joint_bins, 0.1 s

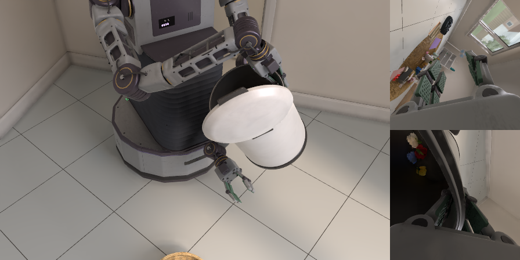R joints 68 9 -48 86 70 -90 65, 610 120 790, 13 54 -83, 1 84 55, 9. L joints 40 6 -99 50 -56 -65 95, 660 -7 347, 100 -5 -4, 6 80 60, 57. Torso joints 21. Camera 1364 -590 1533, -64 34 -69, 47 88 0

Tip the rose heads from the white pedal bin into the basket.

128 128 128 128 128 128 128 0 130 126 130 131 131 128 122 129 128
